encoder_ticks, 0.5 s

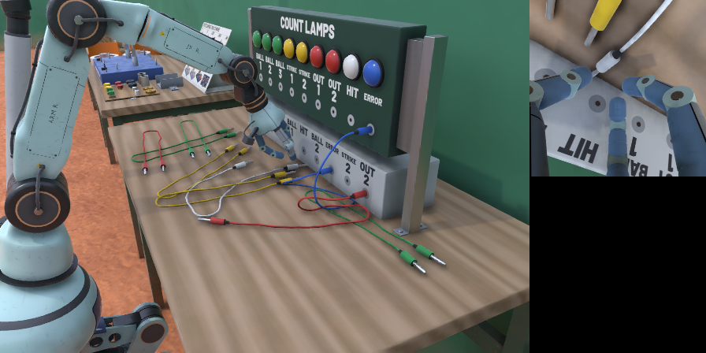R joints -2 3 102 -5 33 -89, 570 6 46, 46 -2 -89, -5 100 -5, 27, tips 0 -36 146, 12 7 146, -13 8 147. Torso joints 18. Base. Camera 113 -923 473, 35 83 -43, 91 -41 -3
2028,2085,3211,1994,2425,1039,27,0,-36,146,12,7,146,-13,8,147,18,0,0,2048

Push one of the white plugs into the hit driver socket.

2012,2100,3186,1913,2482,1211,28,0,-36,147,12,7,146,-14,8,147,18,0,0,2048
